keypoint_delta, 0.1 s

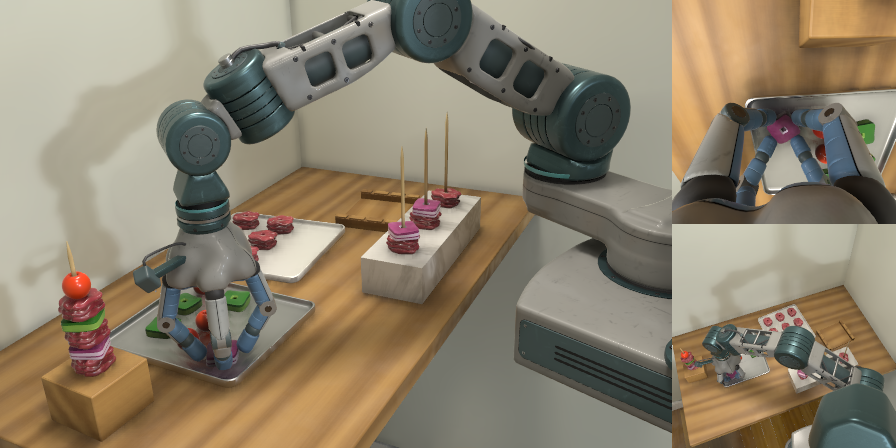R -165 482 756, 0 100 0, -22 0 98, 35, tips 0 -28 158, 27 0 158, 0 27 158, -27 0 158. Base. Camera 507, -2 40 92, 100 5 0

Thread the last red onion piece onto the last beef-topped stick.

R500500500497501515503501485t500503498i494500497m500494497r506500497 B500500500
